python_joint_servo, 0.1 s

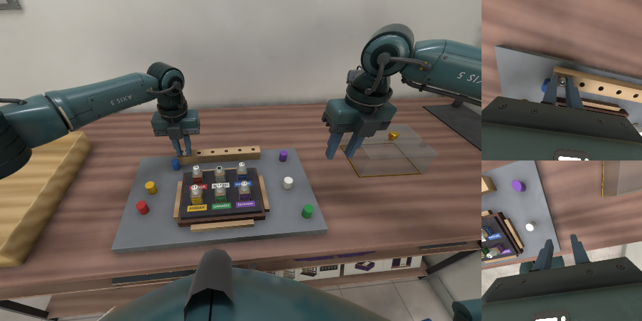R joints 97 59 -90 111 -84 94 -128, 425 -261 158, 0 0 -100, 0 -100 0, 34. L joints 85 19 -91 66 -93 86 -134, 568 108 66, 0 1 -100, -1 -100 -1, 17. Torso joints 345. Base. Camera 110 -8 475, 70 -7 -71, -10 -99 0
right.servo_j([1.688, 1.033, -1.567, 1.934, -1.475, 1.644, -2.232])
right.gripper.move(0.034)
left.servo_j([1.491, 0.333, -1.586, 1.147, -1.627, 1.506, -2.330])
left.gripper.move(0.017)
torso.move(0.345)
base.move(0.000, 0.000, 0.000)

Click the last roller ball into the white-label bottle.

left.gripper.move(0.000)
